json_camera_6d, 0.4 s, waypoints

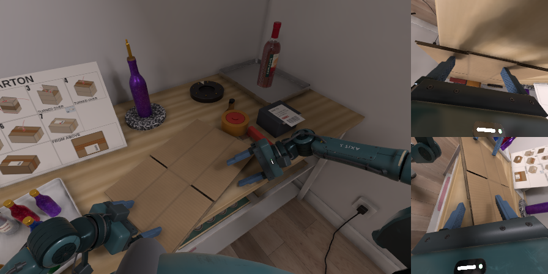R 94 107 606, -87 44 23, -49 -83 -26, 69. L -167 212 528, 43 16 89, -77 -44 46, 104. Base. Head -15 44. Camera 1281, 0 -72 -69
{"right": {"position": [0.094, 0.107, 0.606], "rotation": [-0.076, 0.343, -0.936, -0.490, -0.831, -0.265], "gripper": 0.069}, "left": {"position": [-0.167, 0.212, 0.528], "rotation": [-0.466, 0.882, 0.067, -0.772, -0.442, 0.458], "gripper": 0.104}, "base": [0.000, 0.000, 0.000], "head": [-0.262, 0.767]}

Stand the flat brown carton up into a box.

{"right": {"position": [0.088, 0.102, 0.611], "rotation": [-0.083, 0.351, -0.933, -0.481, -0.834, -0.271], "gripper": 0.070}, "left": {"position": [-0.170, 0.221, 0.539], "rotation": [-0.477, 0.878, 0.037, -0.772, -0.439, 0.460], "gripper": 0.104}, "base": [0.001, 0.000, 0.001], "head": [-0.262, 0.767]}
